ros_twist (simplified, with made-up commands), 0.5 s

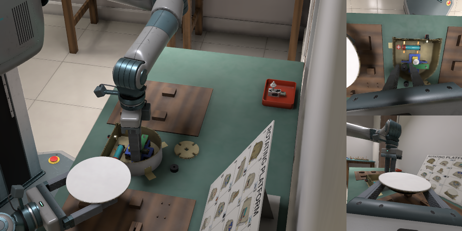R 657 -204 97, 31 95 0, 95 -31 0, 114. L 621 -25 55, 0 0 -100, -56 83 0, 34. Base. Camera 1410 -852 1093, -48 61 -63, 79 61 -2

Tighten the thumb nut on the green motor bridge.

right_twist: {linear: {x: 0.000, y: -0.001, z: 0.000}, angular: {x: 0.00, y: 0.01, z: 0.00}}
right_gripper: {position: 0.112}
left_twist: {linear: {x: 0.000, y: 0.000, z: -0.001}, angular: {x: 0.00, y: 0.00, z: 1.47}}
left_gripper: {position: 0.000}
cmd_vel: {linear: {x: 0.000, y: 0.000}, angular: {z: 0.000}}
